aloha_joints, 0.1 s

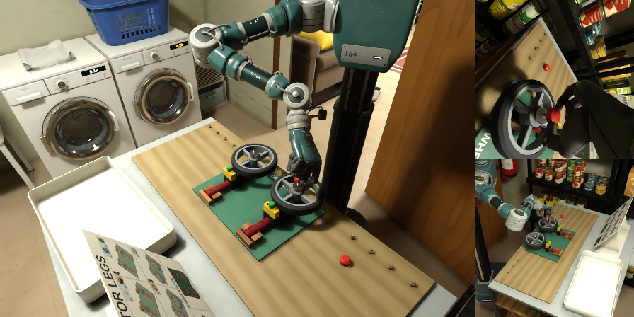R joints 78 47 -105 127 25 -56 36, 471 -46 120, 36 -22 -90, 54 84 1, 11, tips 19 28 107, 18 63 108, 6 45 62, -10 43 56, -22 42 51. Torso joints 791. Base. Camera 1060 118 703, -67 -39 -64, -47 88 -5
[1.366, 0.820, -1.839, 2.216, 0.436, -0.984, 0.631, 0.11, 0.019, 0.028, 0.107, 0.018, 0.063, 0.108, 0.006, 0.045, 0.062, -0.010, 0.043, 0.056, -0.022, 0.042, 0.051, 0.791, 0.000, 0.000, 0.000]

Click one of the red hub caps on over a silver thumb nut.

[1.367, 0.813, -1.843, 2.202, 0.447, -0.982, 0.621, 0.00, 0.019, 0.032, 0.105, 0.019, 0.055, 0.104, 0.006, 0.045, 0.062, -0.010, 0.044, 0.055, -0.021, 0.041, 0.051, 0.791, 0.000, 0.000, 0.000]
